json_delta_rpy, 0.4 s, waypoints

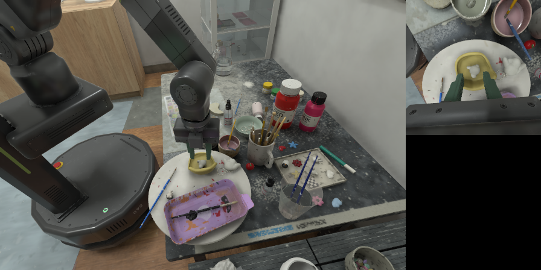R 167 -520 113, 0 0 -100, 50 -86 0, 36. Camera -100 -757 548, 55 45 -71, 58 -81 -7

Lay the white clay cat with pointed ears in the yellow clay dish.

{"arm": {"position": {"x": 0.2, "y": 0.7, "z": 85.6}, "rotation": {"roll": -0.1, "pitch": 0.5, "yaw": -0.6}, "grip": 0.80}}
